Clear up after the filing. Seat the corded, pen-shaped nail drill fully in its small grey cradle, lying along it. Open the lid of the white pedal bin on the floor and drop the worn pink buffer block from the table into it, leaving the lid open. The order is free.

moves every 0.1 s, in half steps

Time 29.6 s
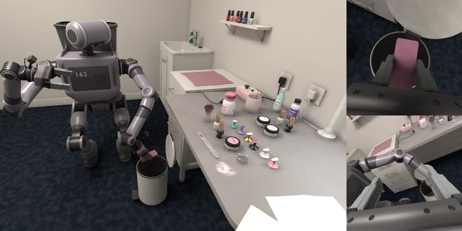C530 R385581464590527535527528408094e300624469 L470709482546581536556505417045e470616512

L501592526489490491500
L510588518494496495500
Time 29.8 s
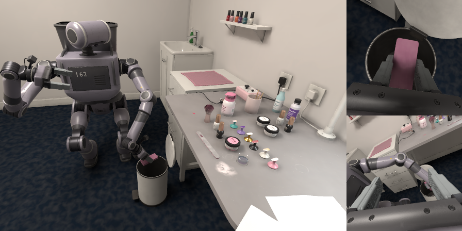C530 R385581464590527535527528408094e300624469 L470719485547581535559501419045e467623513

L510572510
L507554507
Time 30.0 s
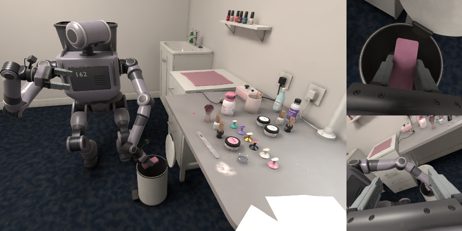C530 R385581464590527535527528408094e300624469 L471726486548581535559500419045e463629514

L505530504
hold
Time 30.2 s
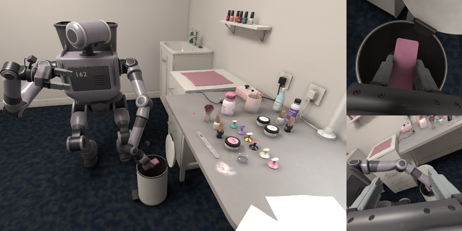C530 R385581464590527535527528408094e300624469 L472729486548581535559500419045e460632514

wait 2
L500500500500500500531
hold
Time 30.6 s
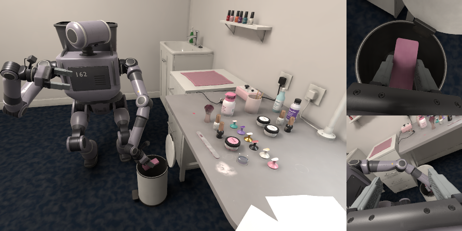C530 R385581464590527535527528408094e300624469 L472729486548581535559500419045e461631514

L500500500
hold
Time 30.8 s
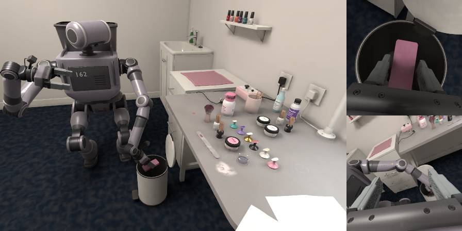C530 R385581464590527535527528408094e300624469 L472729486548581535559500419071e461632514

hold
hold
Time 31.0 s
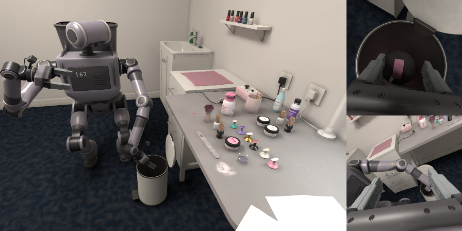C530 R385581464590527535527528408094e300624469 L472729486548581535559500419076e461631514

L499496498
L495482496
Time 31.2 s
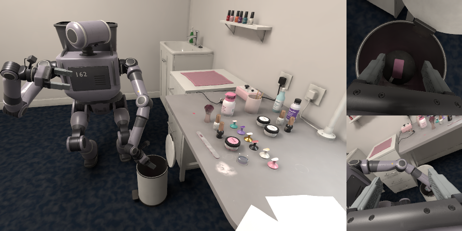C530 R385581464590527535527528408094e300624469 L471728486548581535559500419076e461631514

L490464492
L481446486
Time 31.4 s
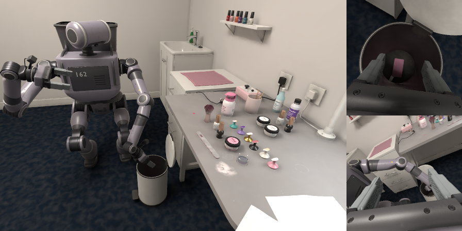C530 R385581464590527535527528408094e300624469 L470723485548581535559500419076e463629514

L472432480e514450481
L466428475
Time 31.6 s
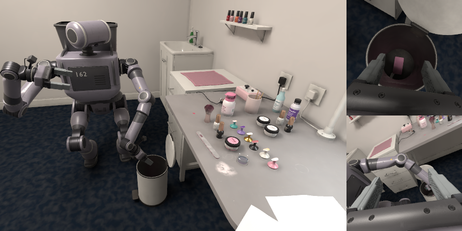C530 R385581464590527535527528408094e300624469 L467715482548581534559500419076e464623512

L465436473
L469452480
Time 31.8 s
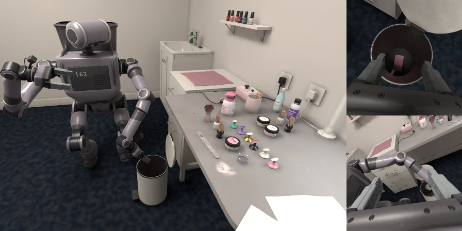C530 R385581464590527535527528408094e300624469 L463709479548581534559500419076e464619510

L478466486
L490482492
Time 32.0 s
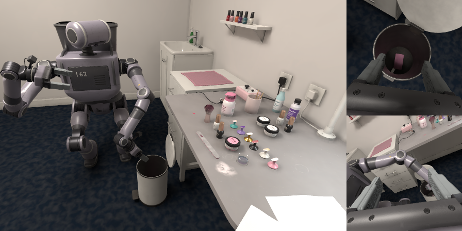C530 R385581464590527535527528408094e300624469 L461706478548581534559500419076e464617509

hold
L500500500
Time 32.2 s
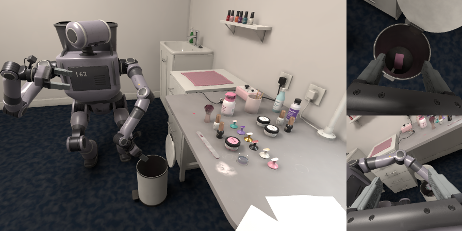C530 R385581464590527535527528408094e300624469 L461705478548581535559500419076e464616508

hold
hold
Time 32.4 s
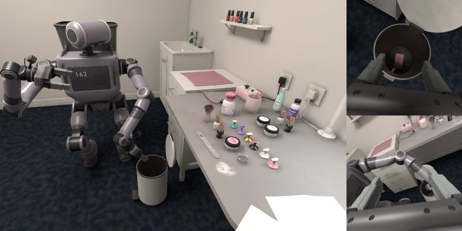C530 R385581464590527535527528408094e300624469 L461705478548581535559500419076e464616508

hold
hold
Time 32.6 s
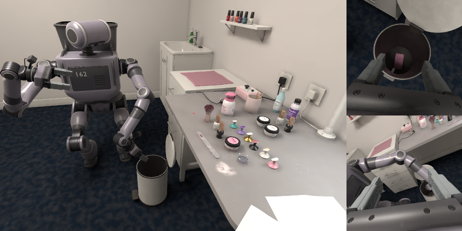C530 R385581464590527535527528408094e300624469 L461705478548581535559500419076e464616508

hold
hold
